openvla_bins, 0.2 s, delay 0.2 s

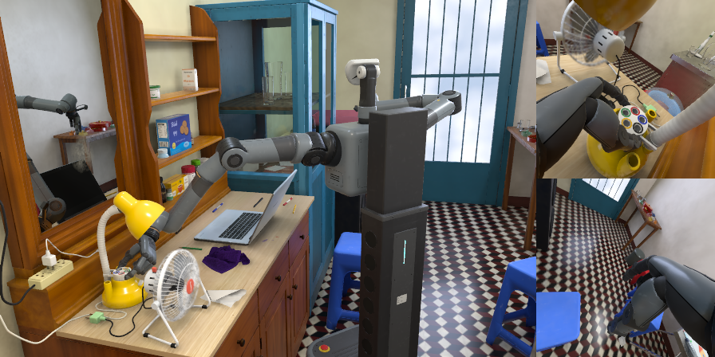R 559 -198 2191, 4 96 27, 81 -19 56, 52, tips 16 -1 124, 28 93 125, 6 43 74, -13 41 66. L -448 298 1393, -61 73 -30, -68 -29 67, 34, tips 18 -10 124, 26 -75 125, 6 -45 63, -14 -43 56. Base. Camera 741, -3 -96 -28

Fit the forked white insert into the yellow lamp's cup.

128 128 128 128 128 128 139 128 128 128 128 128 128 128 128 128 128 128 128 128 128 128 128 125 125 50 128 128 128 128 128 128 128 128 128 128 128 128 128 128 128
